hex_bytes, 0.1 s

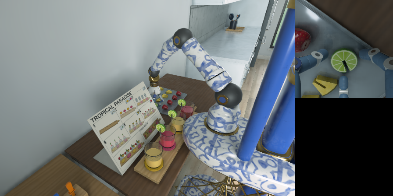R 26 665 1012, 0 100 0, -87 0 49, 61, tips 0 -39 147, 34 19 147, -33 19 146. Base. Camera 691, -2 52 85, 100 4 0

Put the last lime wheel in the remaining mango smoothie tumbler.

802800826800800800917800800800800800800800800800800800800
